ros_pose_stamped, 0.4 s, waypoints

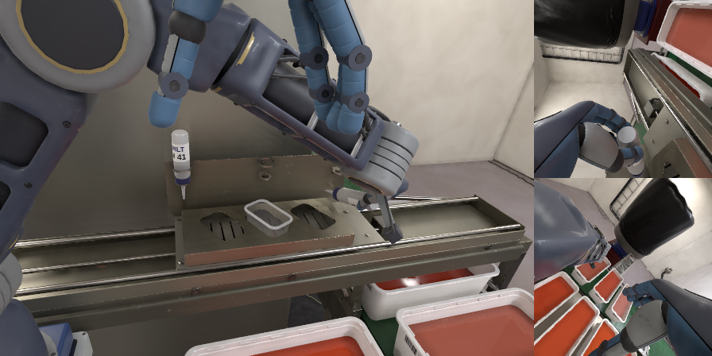R 510 -15 628, 0 0 -100, 100 0 0, 81, tips 13 -10 103, 18 89 104, 3 90 105, -11 90 102. L 795 234 378, -4 56 -83, -96 -25 -12, 23, tips 13 -21 104, 17 -56 105, 3 -58 106, -10 -50 102. Camera 467 -199 683, 25 84 -47, 96 -25 6
right_pose: {position: {x: 0.5102, y: -0.0153, z: 0.6278}, orientation: {x: -0.707, y: -0.707, z: 0.001, w: 0.001}}
right_gripper: {position: 0.0806}
right_thumb: {thumb_x: 0.0125, thumb_y: -0.0103, thumb_z: 0.1033}
right_index: {index_x: 0.0178, index_y: 0.0890, index_z: 0.1043}
right_middle: {middle_x: 0.0033, middle_y: 0.0896, middle_z: 0.1053}
right_ring: {ring_x: -0.0106, ring_y: 0.0899, ring_z: 0.1022}
left_pose: {position: {x: 0.7949, y: 0.2336, z: 0.3777}, orientation: {x: -0.768, y: 0.569, z: 0.192, w: 0.222}}
left_gripper: {position: 0.0234}
left_thumb: {thumb_x: 0.0128, thumb_y: -0.0207, thumb_z: 0.1041}
left_index: {index_x: 0.0174, index_y: -0.0559, index_z: 0.1053}
left_middle: {middle_x: 0.0034, middle_y: -0.0575, middle_z: 0.1056}
left_ring: {ring_x: -0.0103, ring_y: -0.0503, ring_z: 0.1019}

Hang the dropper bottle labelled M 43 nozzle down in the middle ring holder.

right_pose: {position: {x: 0.5100, y: -0.0153, z: 0.6278}, orientation: {x: -0.707, y: -0.707, z: 0.000, w: 0.000}}
left_pose: {position: {x: 0.7643, y: 0.2506, z: 0.4246}, orientation: {x: -0.882, y: 0.430, z: 0.058, w: 0.183}}
left_gripper: {position: 0.0084}
left_thumb: {thumb_x: 0.0132, thumb_y: -0.0391, thumb_z: 0.0990}
left_index: {index_x: 0.0168, index_y: -0.0442, index_z: 0.1016}
left_middle: {middle_x: 0.0038, middle_y: -0.0499, middle_z: 0.1029}
left_ring: {ring_x: -0.0101, ring_y: -0.0494, ring_z: 0.1017}
